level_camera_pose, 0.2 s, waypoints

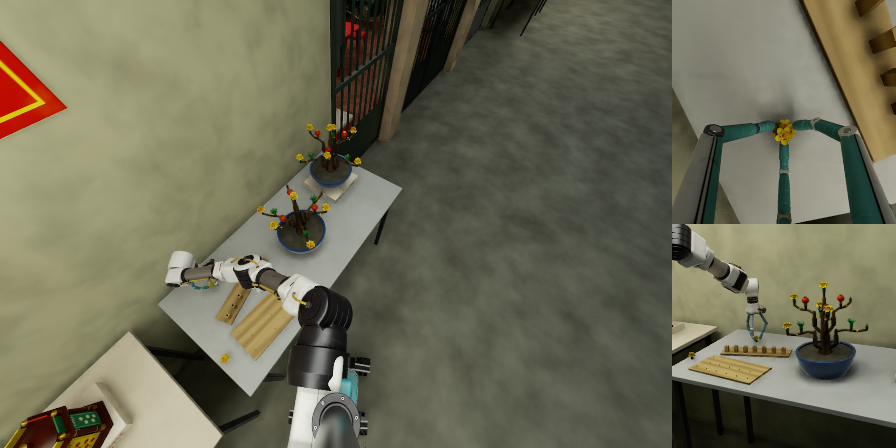R -637 1230 402, 0 100 0, 17 0 -99, 31, tips 0 -22 198, 19 11 199, -19 11 199. Base. Head -83 58. Camera 1256, 0 85 53, 100 0 0
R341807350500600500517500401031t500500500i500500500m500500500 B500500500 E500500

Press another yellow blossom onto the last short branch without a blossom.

R342803351500600500517500401016t500507498i490495497m510494497
